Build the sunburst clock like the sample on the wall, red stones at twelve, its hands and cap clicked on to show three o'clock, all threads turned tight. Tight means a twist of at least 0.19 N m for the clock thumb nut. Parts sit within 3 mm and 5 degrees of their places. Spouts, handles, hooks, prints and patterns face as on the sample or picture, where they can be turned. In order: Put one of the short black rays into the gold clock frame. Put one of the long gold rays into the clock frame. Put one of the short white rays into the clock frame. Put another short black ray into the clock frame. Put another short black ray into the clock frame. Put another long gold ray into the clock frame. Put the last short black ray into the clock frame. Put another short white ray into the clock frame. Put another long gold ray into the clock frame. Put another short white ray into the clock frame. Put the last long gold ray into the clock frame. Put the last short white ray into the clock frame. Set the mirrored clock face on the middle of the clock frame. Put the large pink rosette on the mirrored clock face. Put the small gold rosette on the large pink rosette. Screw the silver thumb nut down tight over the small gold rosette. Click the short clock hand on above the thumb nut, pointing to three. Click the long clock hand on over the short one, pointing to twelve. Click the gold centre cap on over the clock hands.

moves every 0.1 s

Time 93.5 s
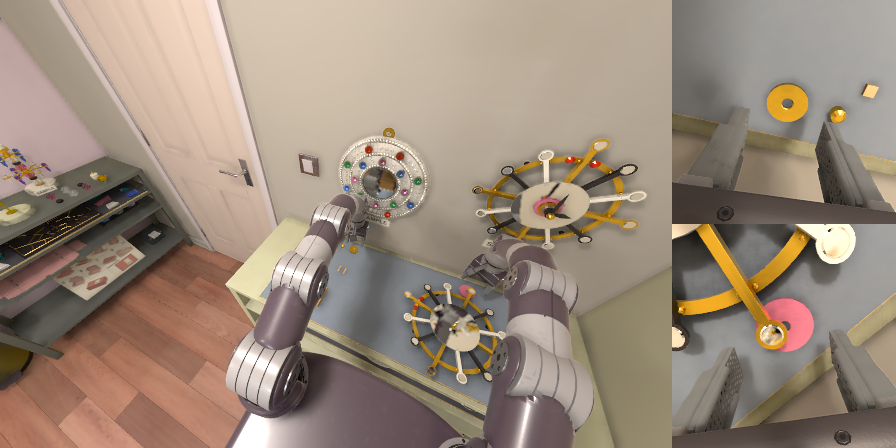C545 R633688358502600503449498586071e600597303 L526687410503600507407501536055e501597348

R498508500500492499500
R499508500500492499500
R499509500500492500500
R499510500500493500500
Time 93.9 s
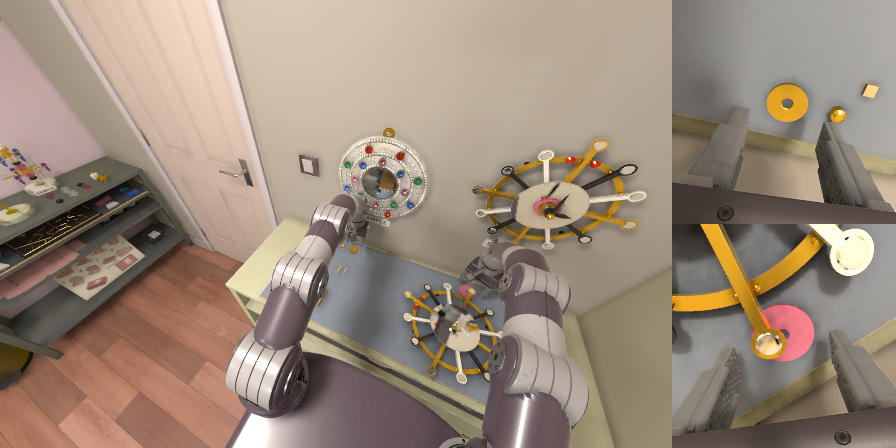C545 R632692358502600503439499579071e600600304 L526687410503600507407501536055e501597348

R499511499
R499511499501498500500
R499509499
R500508499
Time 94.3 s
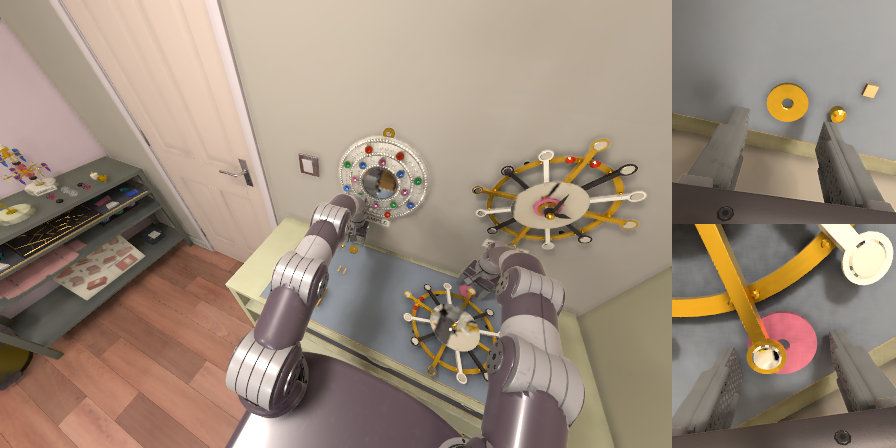C545 R632697358502600504436498577071e600604305 L526687410503600507407501536055e501597348

R500507499
R499505499
R499502499
hold
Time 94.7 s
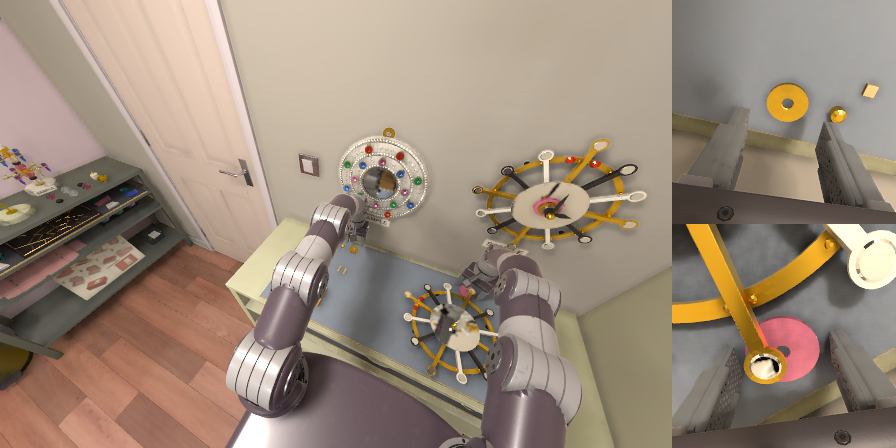C545 R632699358502600504437498577071e600606305 L526687410503600507407501536055e501597348

hold
R500499499500500500460
R499499499500500500460
R499499498500500500460
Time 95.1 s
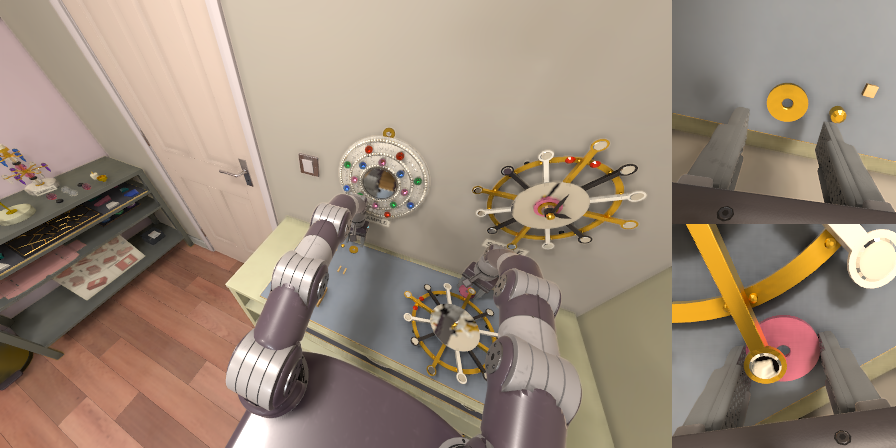C545 R632699359502600504437498577056e600606305 L526687410503600507407501536055e501597348

R499499498500500500490
R500499499500500500490
R500499499500500500490
hold
hold
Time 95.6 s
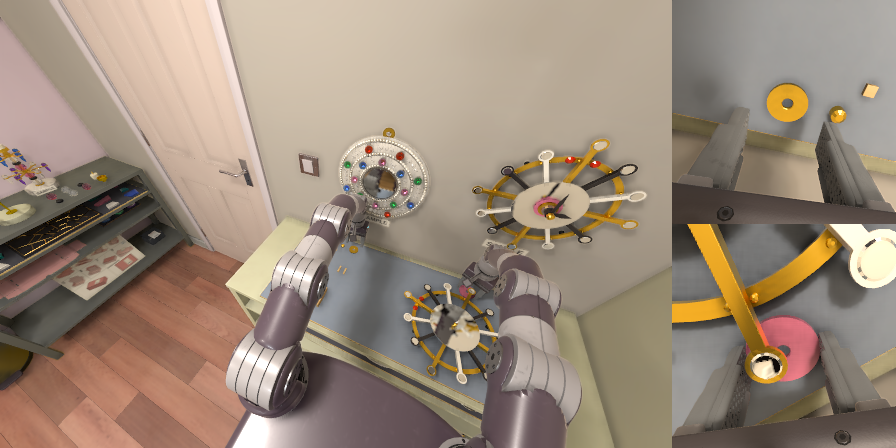C545 R632699358502600504437498577056e600606305 L526687410503600507407501536055e501597348

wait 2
R499497499
R499496499
R502496499
R507498499
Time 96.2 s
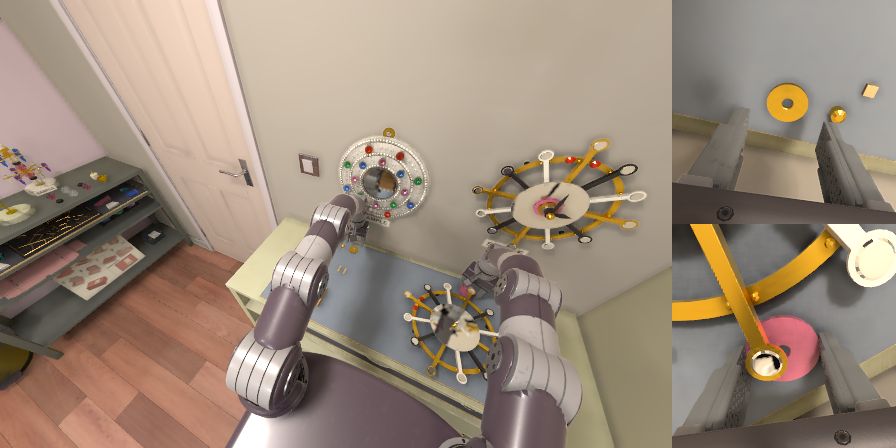C545 R633699358502600504437498577056e600606305 L526687410503600507407501536055e501597348

R512499498
R516499496
R518499492500500499500
R518499489
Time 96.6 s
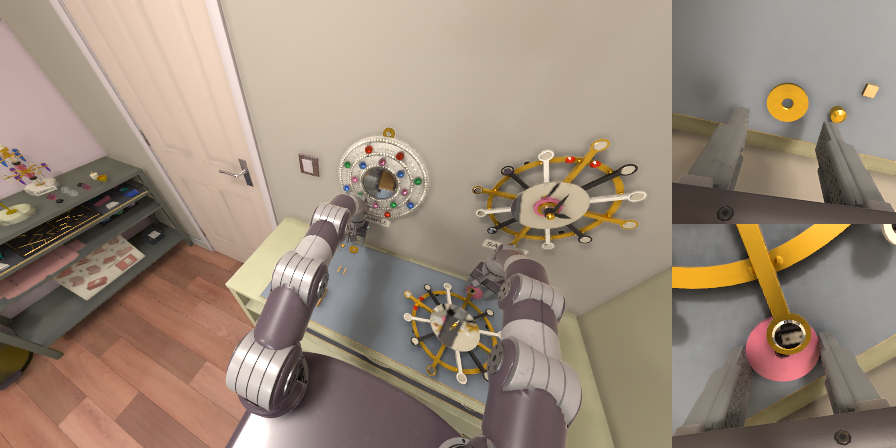C545 R639699357502600504437498577056e604609303 L526687410503600507407501536055e501597348

R515499486
R512498485
R507498488
R504497491
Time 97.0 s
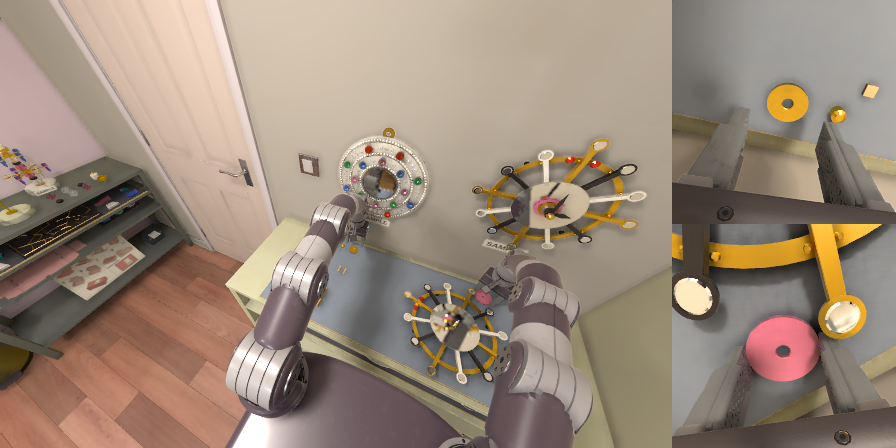C545 R645698352503600504437499577056e607607301 L526687410503600507407501536055e501597348

R501490495
R498481497
R490472493
R480466487
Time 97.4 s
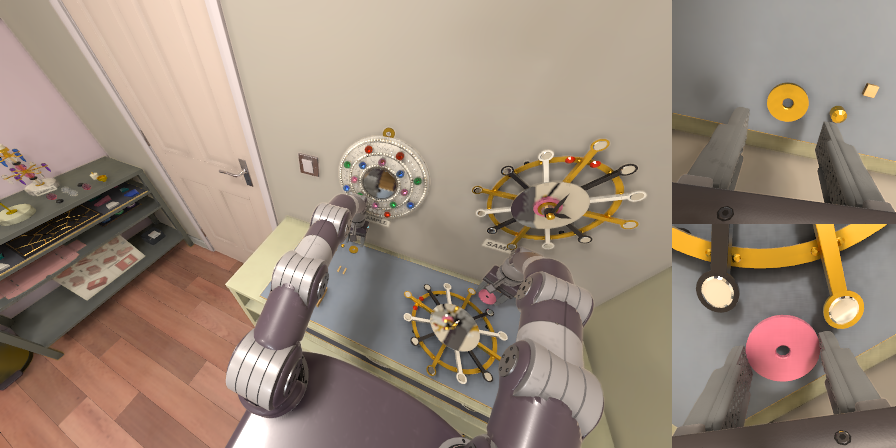C545 R644692350503600504437499577056e606598299 L526687410503600507407501536055e501597348

R465469477
R451477468
R445481464
R446482464
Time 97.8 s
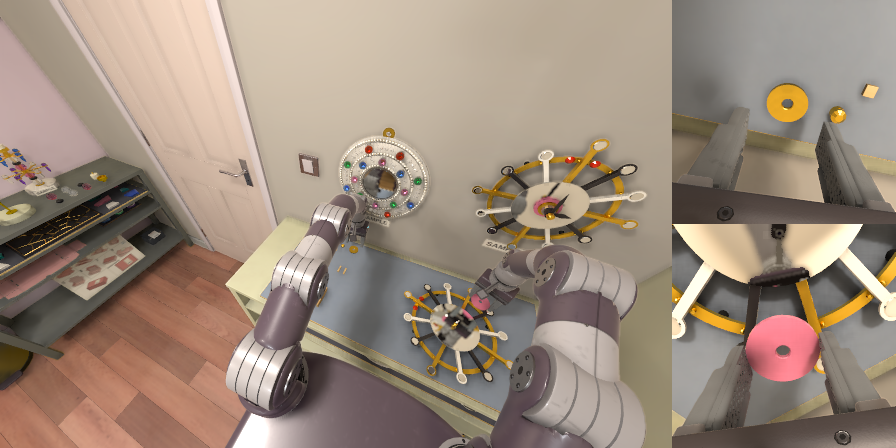C545 R623680336504600505437499577056e593570291 L526687410503600507407501536055e501597349

R450486467
R455490471 L500499499
R466495477
R476498483
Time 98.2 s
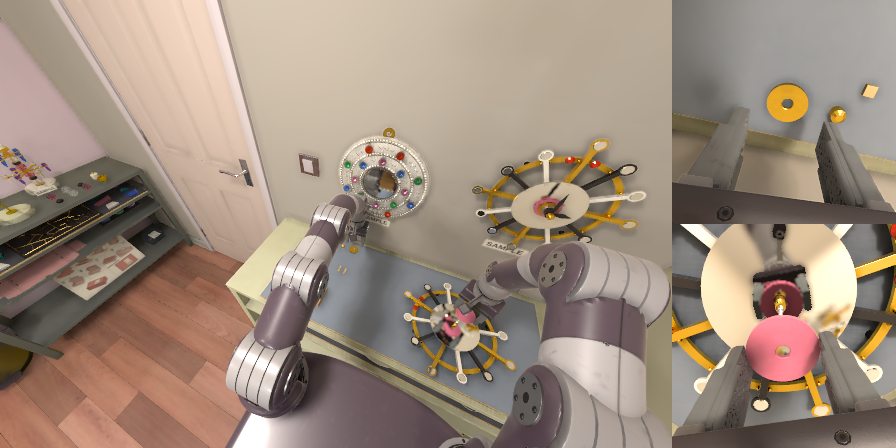C545 R608677326503600504437499577056e586563287 L526687410503600507407501536055e502597349

R487499491
hold
hold
hold
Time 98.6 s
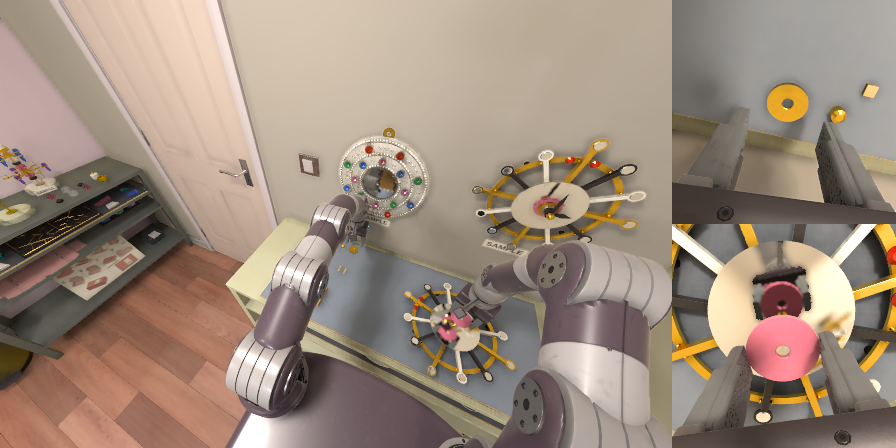C545 R604677324503600504437499577056e584562286 L526687410503600507407501536055e502597349

R500503500
R500508500
R499513499
R499515499 L500500499
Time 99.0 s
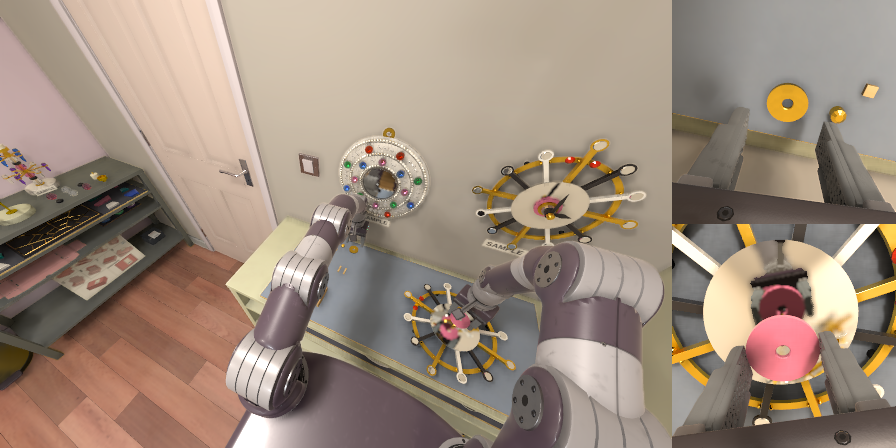C545 R604680324502600504437499577056e585564288 L526687410503600507407501536055e502597349

R500514499501500500500 L499504500
R500512499 L499508501
R500510499 L499513501
R499508499 L499515501
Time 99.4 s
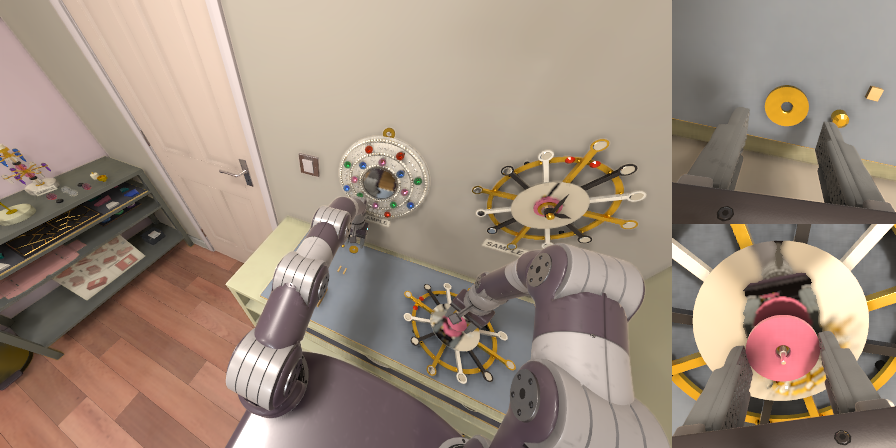C545 R604686324502600504437498577056e587568290 L526691410503600507407501536055e502601349

R499509499 L499517500
R500511499 L500515500
R500509499 L500513499
R500504499 L500510499
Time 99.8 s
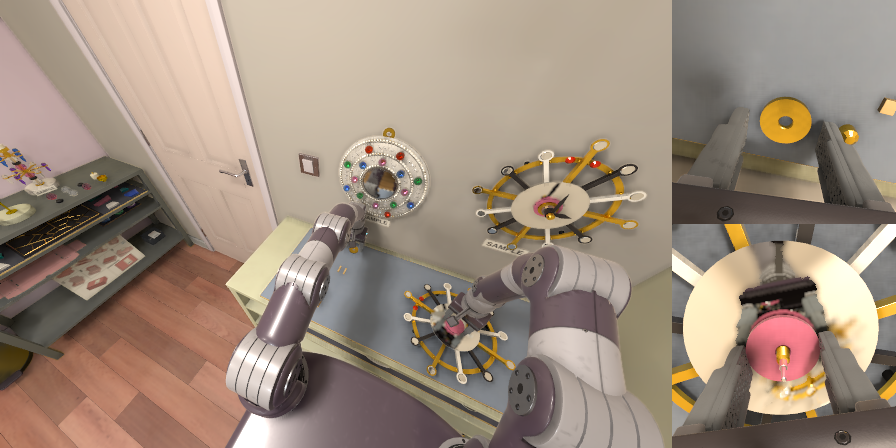C545 R604690324502600504437498577056e587571292 L526698411503600507407501536055e502607350

R499501499
hold
hold
R500500499500500500511 L499499499500500501460
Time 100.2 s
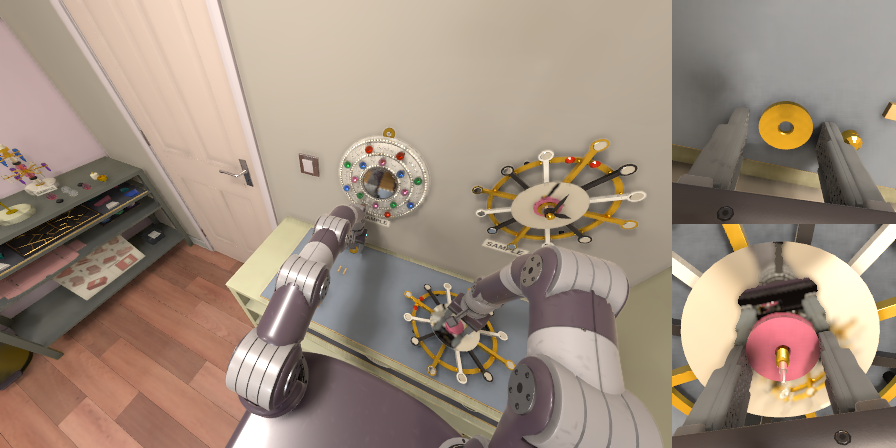C545 R604691324502600504437498577056e588572292 L526699411503600507407501536055e502608350

L499499499500500501460
L500499499501500500460
hold
hold
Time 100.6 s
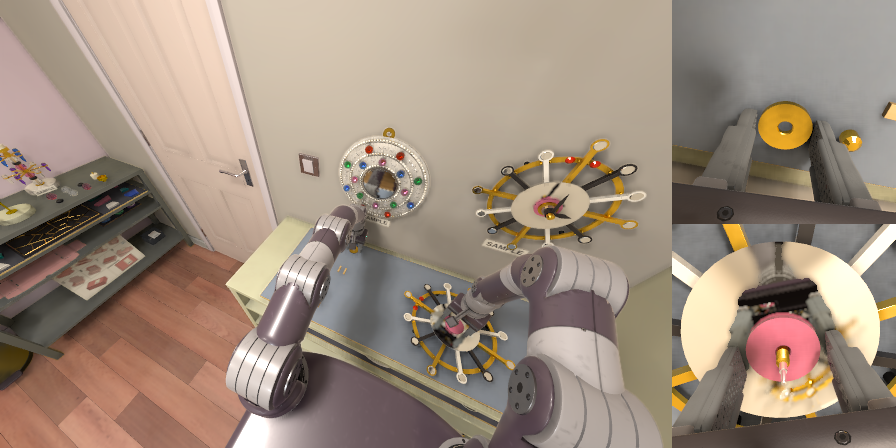C545 R604691324502600504437498577067e588572292 L526699411503600507407500536040e502608350

L500499499500500500490
L499499499500500500490
L499499499500500500490
hold
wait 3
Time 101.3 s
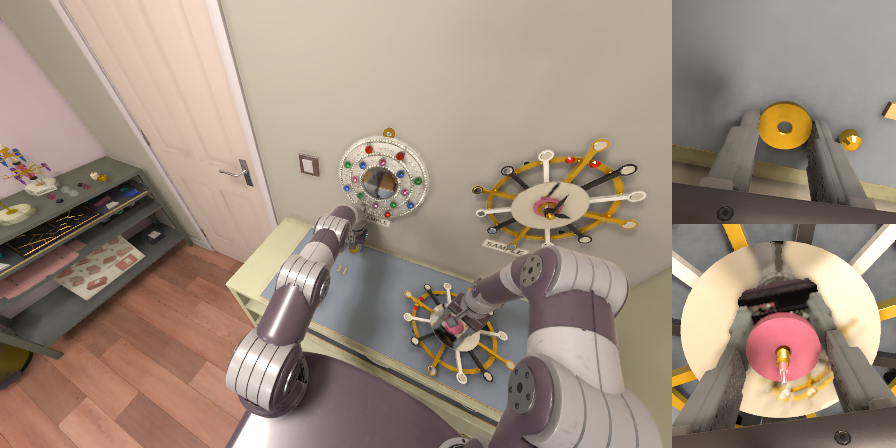C545 R604691324502600504437498577067e588572292 L526699411503600507407500536040e502608350

R500490499
R500480498 L500498498
R502470495 L500491498
R507465488 L501483497500501500500
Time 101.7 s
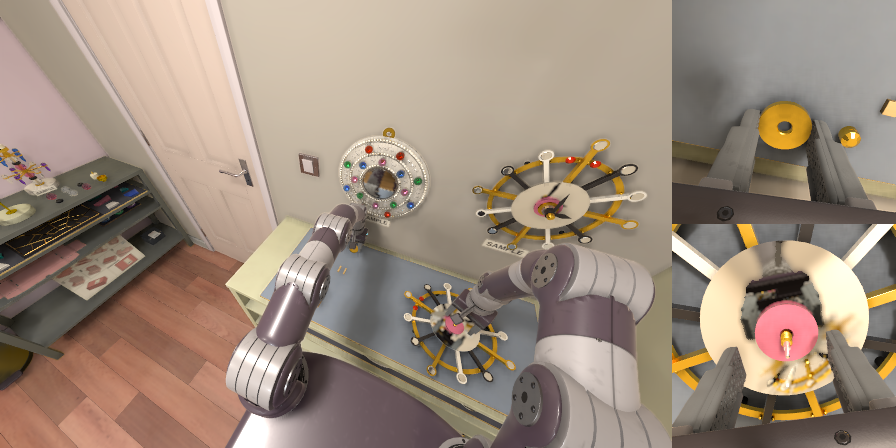C545 R605681323503600505436498577067e586566288 L526697411503600507407500536040e502607350

R520475471e510478479 L510479487500502500500e501494499
R531490454499500501500 L521480475500504500500
R537498446 L532484464500506500500
R538500444498500500500 L538488456499507500500
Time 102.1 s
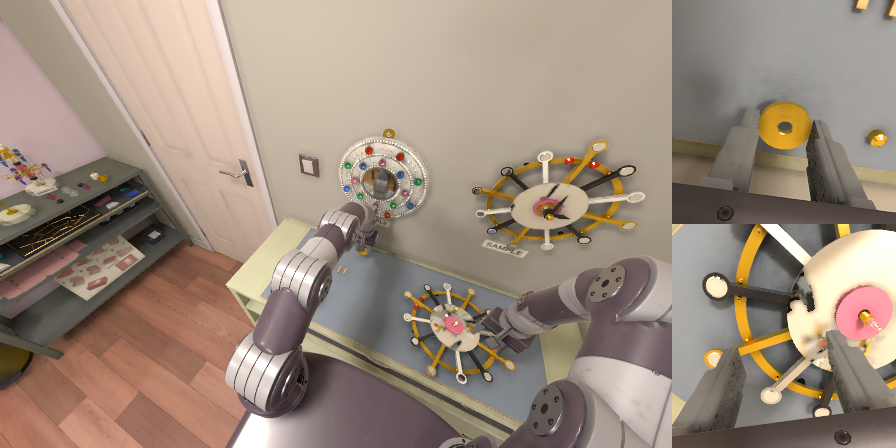C545 R618678304501600504437498577067e593559278 L536690399503600507410500543040e506598344

R537499445498500500500 L541489453499508500500
R536499446 L541490453499508500500
R536499445498500500500 L541490453499508500500
R536499445 L541491453499508500500
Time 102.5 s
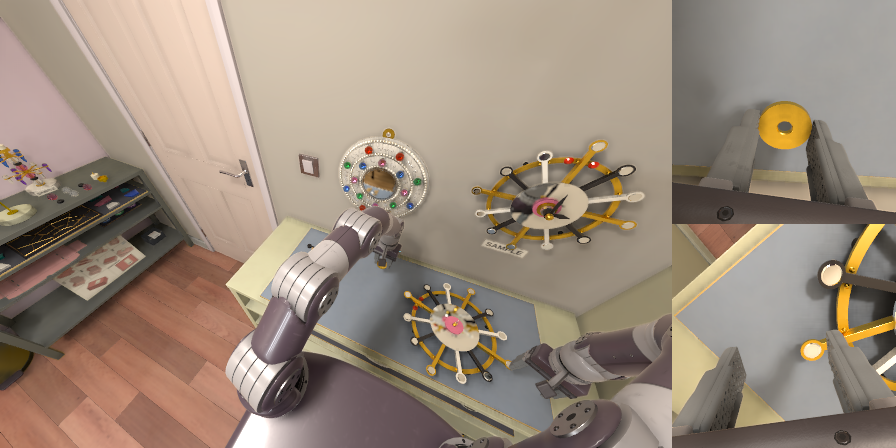C545 R634677281500600502436498577067e603559264 L554686379503600507415499553040e516589333

R533499449 L541491452499508499500
R528499456 L540491453499507499500
R521499467498500499500 L541490454500507500500
R515499477 L541490454500508500500
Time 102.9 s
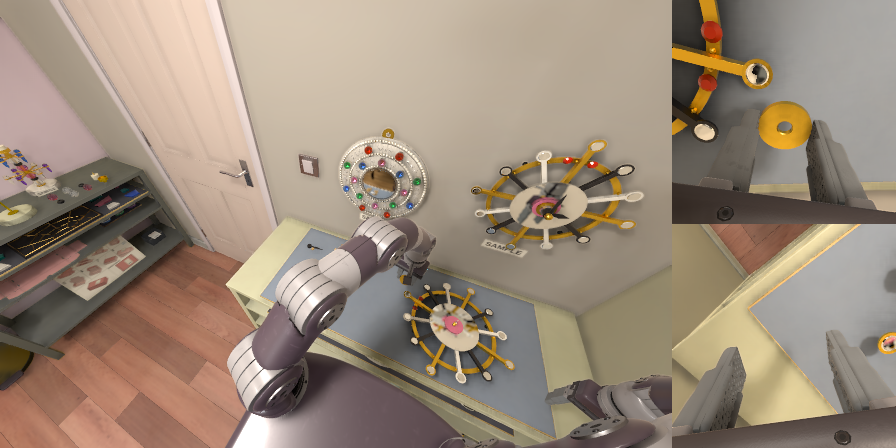C545 R645677264500600501436499577067e609560254 L572682360504600507422499562040e525585322

R507499487 L541491453499508499500
L541490453499508499500
R499499499 L540490454499508499500
L540491454499508499500
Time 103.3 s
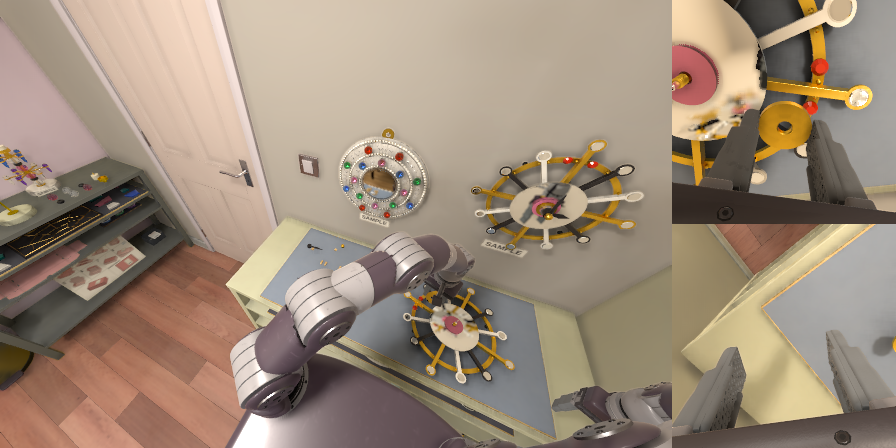C545 R647677262501600501436500577067e610560252 L590678339505600505430500571040e533584311

L537493458500507500500
L532495464500506500500
R499499500 L525497472499505499500
L516499481499503499500
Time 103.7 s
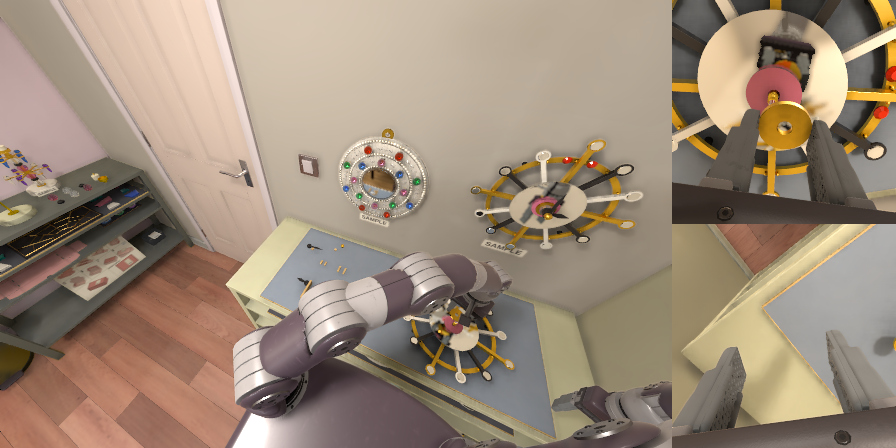C545 R646677262501600500436500577067e610560252 L602677325505600505436500577040e540588303

L507499490500502499500
hold
L499499499
hold
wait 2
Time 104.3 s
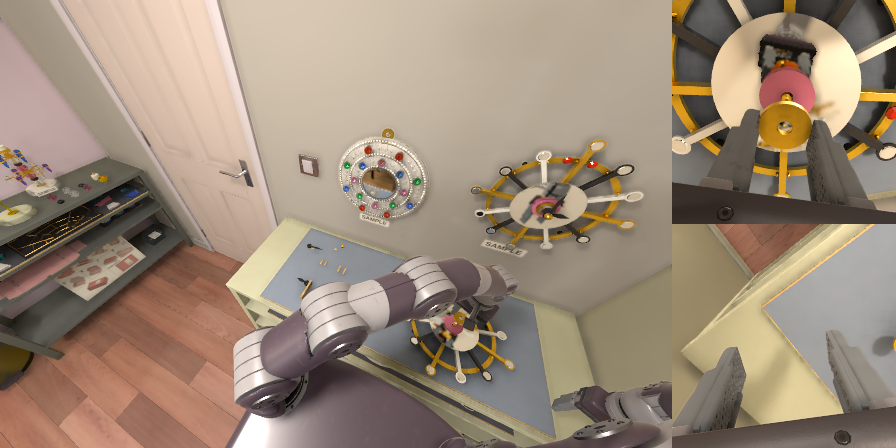C545 R647677262501600500436500577067e610560252 L604677324506600505437500577040e541589301

hold
L498499500
hold
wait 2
L499503500
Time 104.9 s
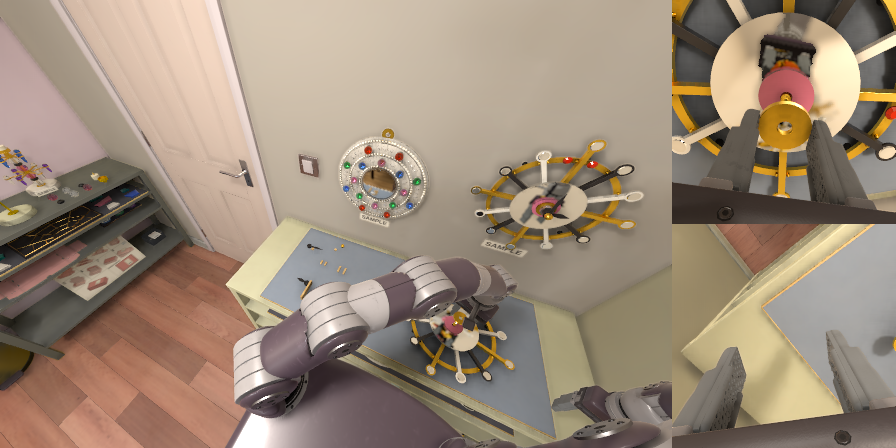C545 R647677262501600500436500577067e610560252 L604677324506600505437500577040e541589301

L499507500501500500500
L499511500
L499514500501500499500
L498514500
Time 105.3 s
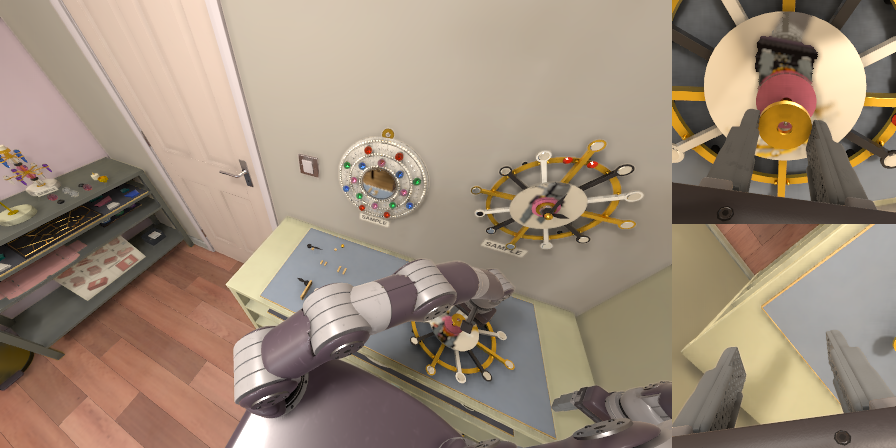C545 R647677262501600500436500577067e610560252 L604682324506600506437500577040e542592301

L498512499
L498510499
L499508500
L499507500
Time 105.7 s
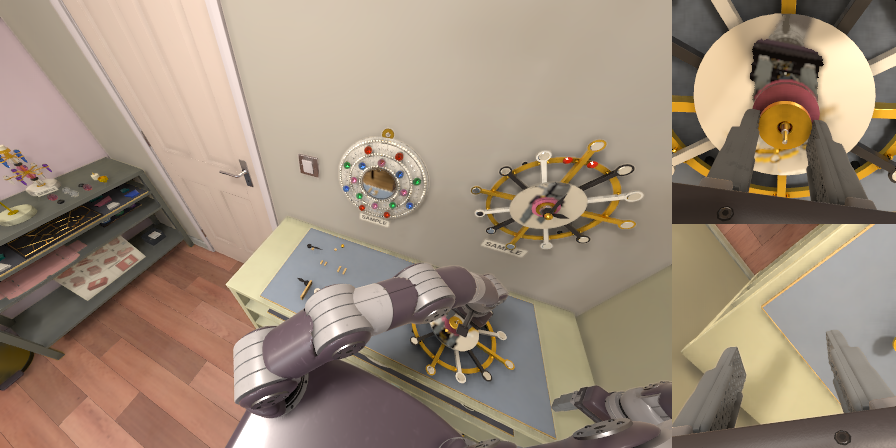C545 R647677262501600500436500577067e610560252 L604687324506600506437500577040e543595301

L499506500
L498505499
L498504499
hold
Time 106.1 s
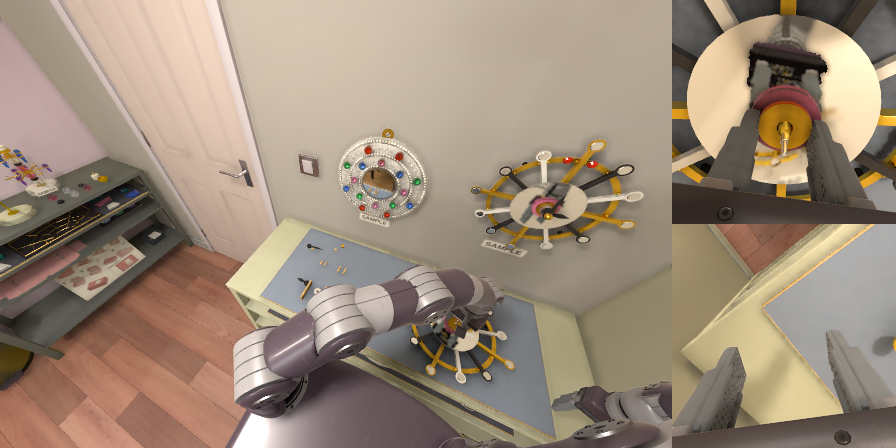C545 R647677262501600500436500577067e610560252 L604690324506600506437500577040e543597302

L499499500500500500511
L499499500
hold
hold
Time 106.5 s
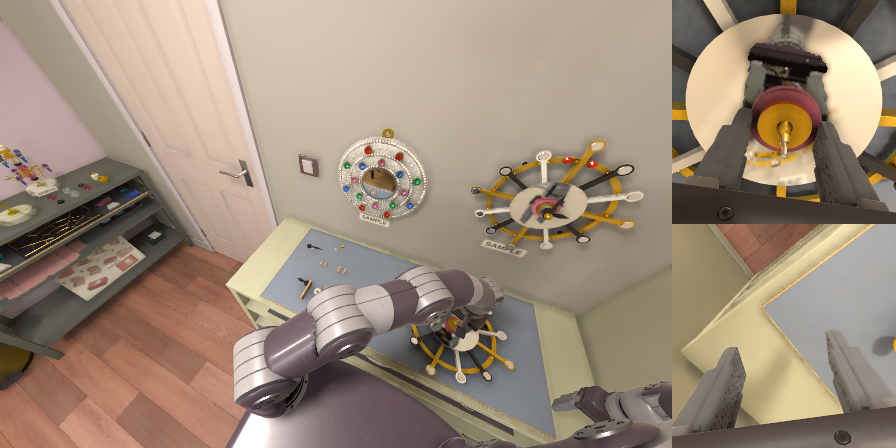C545 R647677262501600500436500577067e610560252 L604690324506600506437500577051e543597302

L499497499
L499491499
L498482500
L493472501500497500500
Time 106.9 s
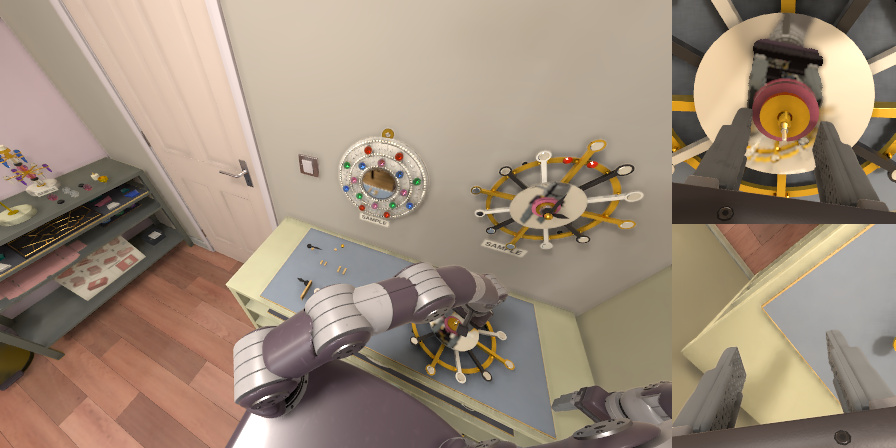C545 R647677262501600500436500577067e610560252 L603685324506600506436500577051e543595301

L485467503499493500500
L467479508498485500500
L449494513498477500491
L440502516498472499500
